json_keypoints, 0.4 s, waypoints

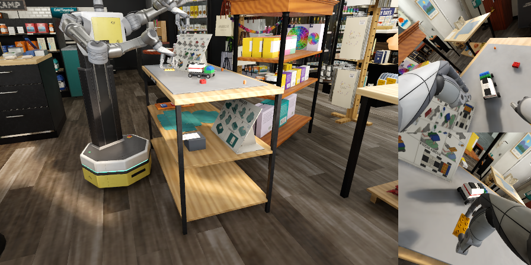R 546 140 922, 0 0 -100, 61 79 0, 30, tips 14 19 123, 17 81 123, 7 48 68, -11 47 60. L 558 278 1150, 0 1 -100, -82 -57 0, 0, tips 17 -40 134, 17 -61 135, 7 -47 80, -11 -43 71. Base. Camera 1766 -1052 1167, -59 71 -38, 78 63 -2
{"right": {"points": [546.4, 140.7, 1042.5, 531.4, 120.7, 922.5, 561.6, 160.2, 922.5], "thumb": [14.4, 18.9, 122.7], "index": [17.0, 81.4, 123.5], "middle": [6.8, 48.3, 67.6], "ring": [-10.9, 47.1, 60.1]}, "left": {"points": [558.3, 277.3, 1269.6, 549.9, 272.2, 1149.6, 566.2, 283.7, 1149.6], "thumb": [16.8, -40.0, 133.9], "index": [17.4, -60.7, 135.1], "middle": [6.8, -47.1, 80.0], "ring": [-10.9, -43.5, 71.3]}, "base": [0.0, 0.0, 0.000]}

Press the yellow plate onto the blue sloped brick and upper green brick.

{"right": {"points": [546.5, 140.4, 1042.5, 536.1, 126.5, 922.5, 557.0, 153.8, 922.5], "thumb": [15.4, 27.1, 121.1], "index": [18.0, 73.1, 121.1], "middle": [6.9, 48.2, 67.3], "ring": [-10.9, 47.2, 60.2]}, "left": {"points": [558.1, 277.1, 1269.7, 549.7, 272.0, 1149.7, 566.1, 283.5, 1149.7], "thumb": [16.7, -40.0, 133.9], "index": [17.3, -61.0, 135.1], "middle": [6.8, -47.5, 80.3], "ring": [-10.9, -42.7, 70.7]}, "base": [10.2, -29.3, 0.120]}
